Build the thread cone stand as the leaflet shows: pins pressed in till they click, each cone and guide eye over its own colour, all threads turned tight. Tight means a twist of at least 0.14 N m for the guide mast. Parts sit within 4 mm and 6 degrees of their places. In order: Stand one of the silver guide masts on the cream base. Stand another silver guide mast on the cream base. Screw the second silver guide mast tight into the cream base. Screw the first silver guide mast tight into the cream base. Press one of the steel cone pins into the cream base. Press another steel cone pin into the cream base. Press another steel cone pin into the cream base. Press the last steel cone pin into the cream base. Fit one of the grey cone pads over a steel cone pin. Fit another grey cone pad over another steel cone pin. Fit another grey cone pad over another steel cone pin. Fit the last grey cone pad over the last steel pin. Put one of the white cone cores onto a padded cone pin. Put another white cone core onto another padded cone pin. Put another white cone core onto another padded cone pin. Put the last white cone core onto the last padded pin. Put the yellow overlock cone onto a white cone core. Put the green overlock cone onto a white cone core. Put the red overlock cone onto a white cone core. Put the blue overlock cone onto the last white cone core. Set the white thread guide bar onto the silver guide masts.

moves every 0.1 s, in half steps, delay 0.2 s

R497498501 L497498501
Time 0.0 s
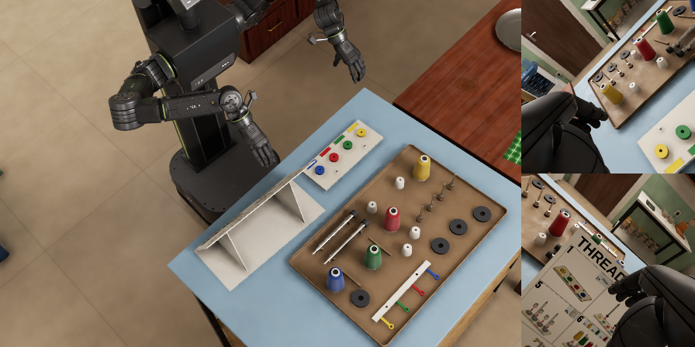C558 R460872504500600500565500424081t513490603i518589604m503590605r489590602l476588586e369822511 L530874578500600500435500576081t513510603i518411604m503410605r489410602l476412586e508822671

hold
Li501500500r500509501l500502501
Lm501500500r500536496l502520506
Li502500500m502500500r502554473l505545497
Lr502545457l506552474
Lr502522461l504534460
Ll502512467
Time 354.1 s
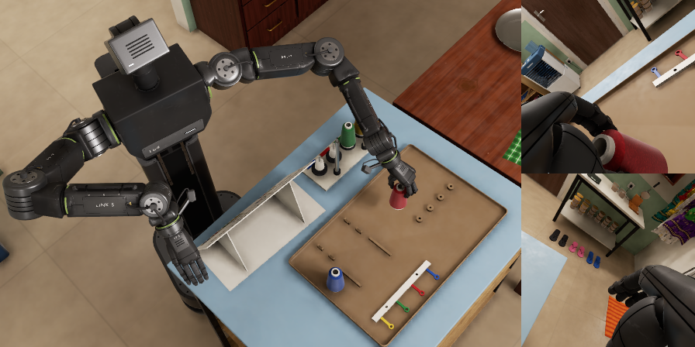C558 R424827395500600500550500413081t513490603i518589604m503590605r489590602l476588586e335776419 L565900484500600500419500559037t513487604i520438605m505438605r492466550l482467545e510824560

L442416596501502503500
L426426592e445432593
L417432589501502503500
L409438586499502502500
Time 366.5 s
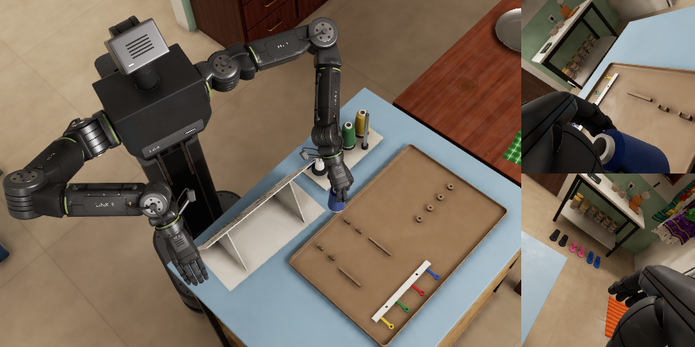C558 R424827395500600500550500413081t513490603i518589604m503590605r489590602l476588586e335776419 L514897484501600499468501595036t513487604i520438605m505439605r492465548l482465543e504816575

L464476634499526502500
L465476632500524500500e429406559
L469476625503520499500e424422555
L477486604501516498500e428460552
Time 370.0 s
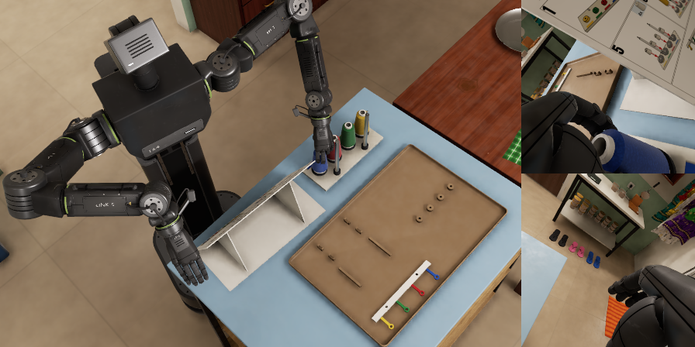C558 R424827395500600500550500413081t513490603i518589604m503590605r489590602l476588586e336776419 L504915525500600499494501600038t511488604i520438605m505438606r492464547l482465543e489814593

Lt500502500i500498500m500498500
Lt500505500i500494500m500493500r500501501l500501501
Lt501507500i500491500m500490500l500500502
Lt501504500r500502505l500501503
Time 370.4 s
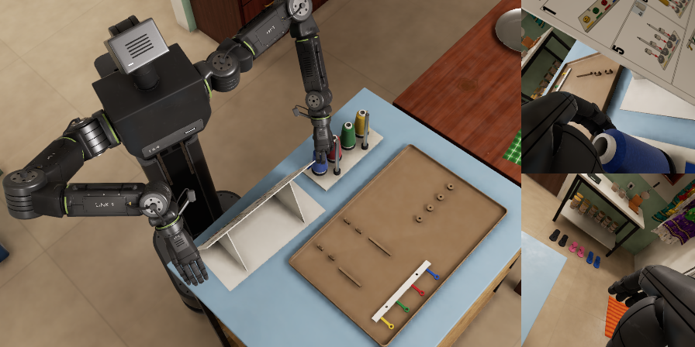C558 R424827395500600500550500413081t513490603i518589604m503590605r489590602l476588586e336776419 L504915525500600499494501600044t511491604i520434605m505434606r492464547l482465543e489814593

Lr500501503l501502505
Lr500501503
Lr500501504l500500502
L497496501l500500501
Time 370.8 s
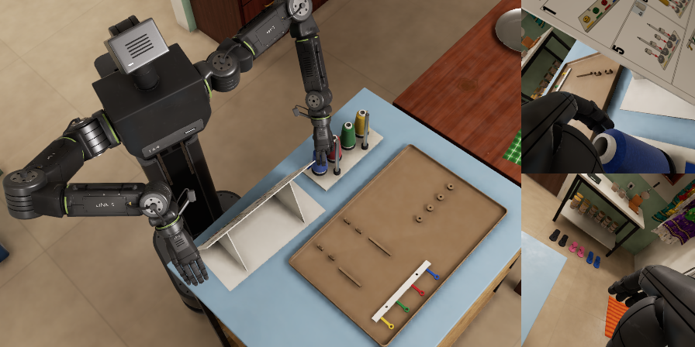C558 R424827395500600500550500413081t513490603i518589604m503590605r489590602l476588586e336776419 L504915525500600499494501600056t512495604i520427605m505426606r492466551l482467548e489814593

L497482501r500500504l500500502
L497464501r500500502l500500501
L497442501l500500501
L498430499
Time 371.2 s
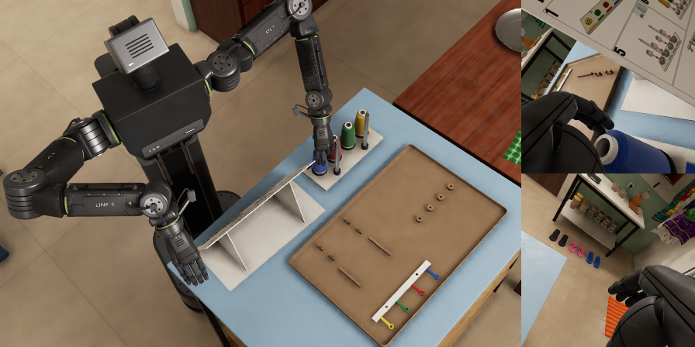C558 R424827395500600500550500413081t513490603i518589604m503590605r489590602l476588586e336776419 L504912525500600499494501600056t512495604i520427605m505426606r492466555l482467550e489812594

L497430501
L497438501
L497460501
L498480499
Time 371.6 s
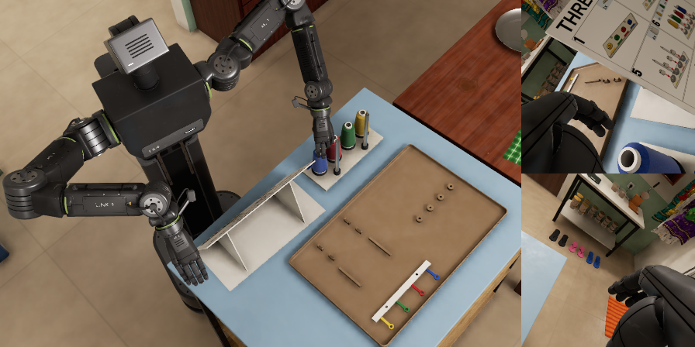C558 R423827395500600500550500413081t513490603i518589604m503590605r489590602l476588586e336776419 L504901525500600500494500600056t512495604i520427605m505426606r492467556l482467550e484805597

hold
L498498499
hold
hold
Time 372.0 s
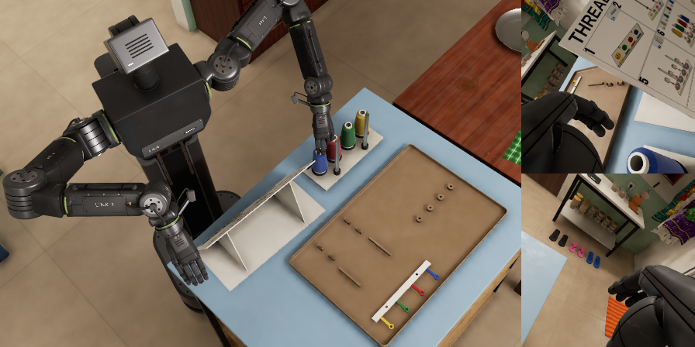C558 R424827395500600500550500413081t513490603i518589604m503590605r489590602l476588586e336776419 L504898525500600500494500600056t512495604i520427605m505426606r492467556l482467550e483804598

Lt500502500i499497500m500505499
Lt500506500i497492500m499519491
Lt500512500i495487499m499531476
Lt500513499i494488498m500531466
Lt501510498i496492498m501519467
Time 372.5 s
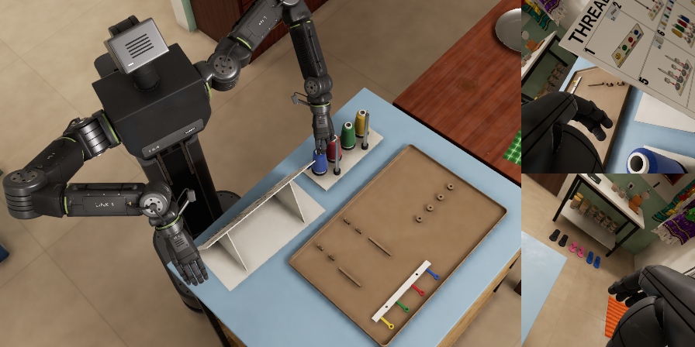C558 R423827395500600500550500413081t513490603i518589604m503590605r489590602l476588586e336776419 L504898525500600499494501600056t512501605i517419606m504445596r492467556l482467550e483804598

hold
hold
Lt500501500m500500497
hold
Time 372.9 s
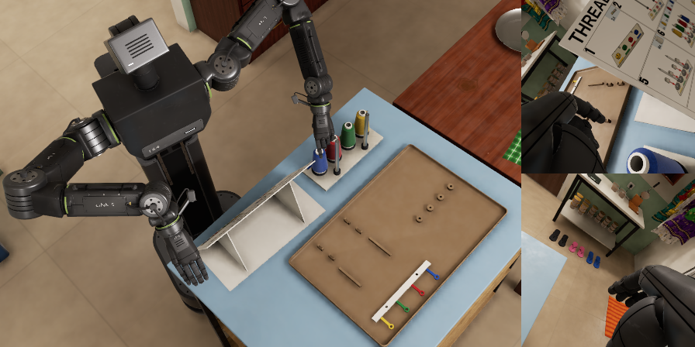C558 R424827395500600500550500413081t513490603i518589604m503590605r489590602l476588586e336776419 L504898525500600499494501600060t513510603i513411604m505464564r492467556l482467550e483804598

hold
hold
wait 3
L501472496t500495501i500509499
L509446488t500491500i500516491
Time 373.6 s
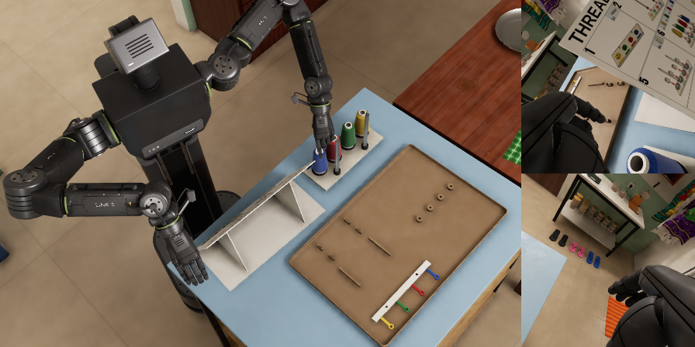C558 R423827395500600500550500413081t513490603i518589604m503590605r489590602l476588586e336776419 L504898525500600499494501600061t513511603i513411604m505463563r492467556l482467550e483804598

L529428468t500489496i500517488
L550426444t500487489i500512489
L570434425t500488487i501510494
L580452416t500489490i501510498
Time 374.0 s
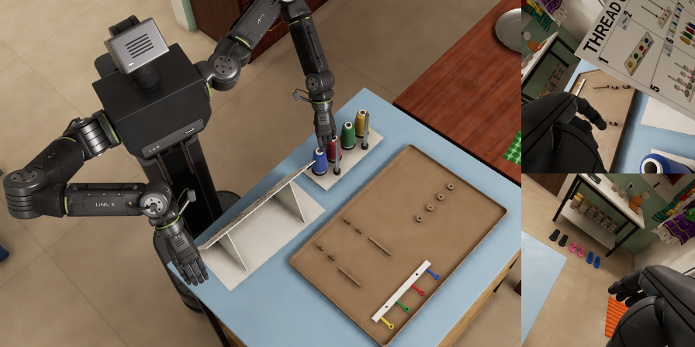C558 R423827395500600500550500413081t513490603i518589604m503590605r489590602l476588586e336776419 L508890522500600500494500600041t513500602i513429595m505463563r492467556l482467550e483801597

L576490419t500489495i500505500
L563526432i499500500
L540548455t500497499i501504499m500500499r500500499
L518554479t500502500i500502500r499500500
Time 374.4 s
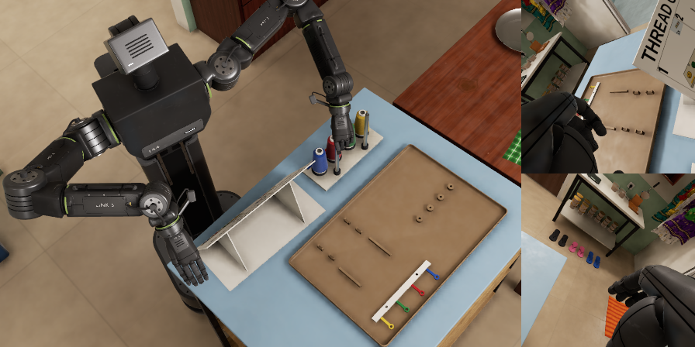C558 R424827395500600500550500413081t513490603i518589604m503590605r489590602l476588586e336776419 L521884508499600500494500600023t513486591i514439591m505463563r492467556l482467550e494806588

L504538495t500499500
Lt501497500
L497504501
Li500504499r500500499
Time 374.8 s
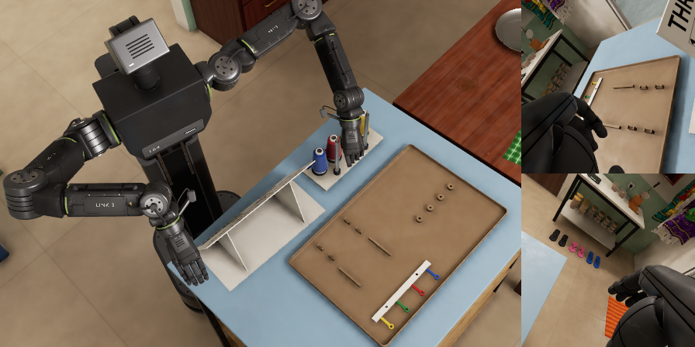C558 R424827395500600500550500413081t513490603i518589604m503590605r489590602l476588586e335776419 L525891504499600500494500600021t513485590i514440591m505463562r491467555l482467550e498809584

Lt500499500i500501500r501500500
Li500499500 B500501499
B497506492
Li500499500 B492515479
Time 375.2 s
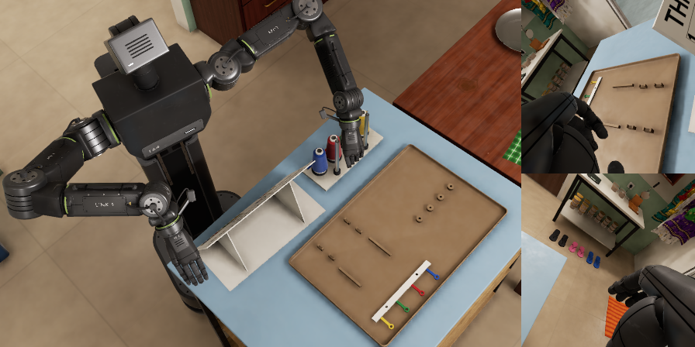C558 R423827395500600500550500413081t513490603i518589604m503590605r489590602l476588586e336776419 L525892504500600499494501600016t514481590i514442591m505463562r492467555l482467550e498809584

B487526463
B484536449
B481544439
B478549433
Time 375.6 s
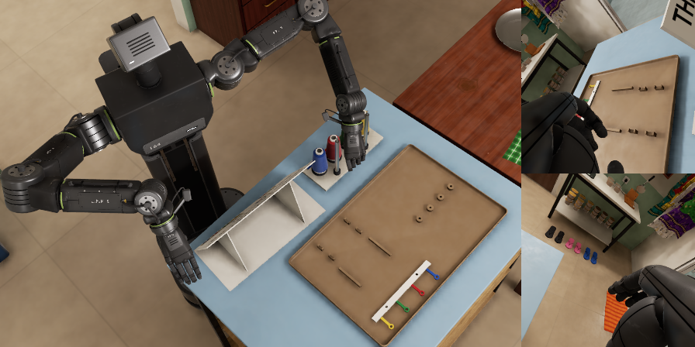C558 R417827399500600501542500409081t513490603i518589604m503590605r489590602l476588586e331776434 L527892499500600500502500600017t514481590i514440591m505463562r492467555l482467550e510809581

B477551429
B478550429
B480547433
B482542441
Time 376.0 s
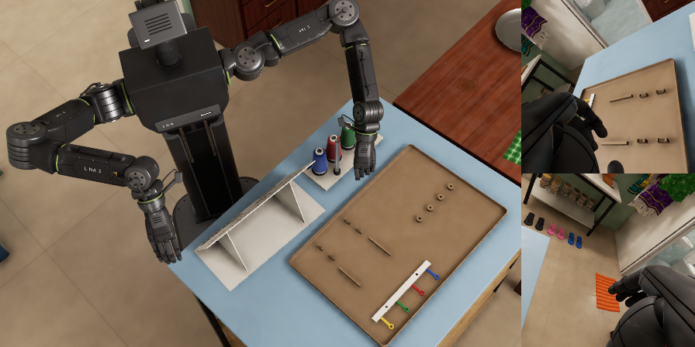C558 R406827413500600500523500403081t513490603i518589604m503590605r489590602l476588586e329776465 L534892489500600499522501597017t514481590i514440591m505463562r492467555l482467550e534809572

B485534453
B489524466
B493513481
hold
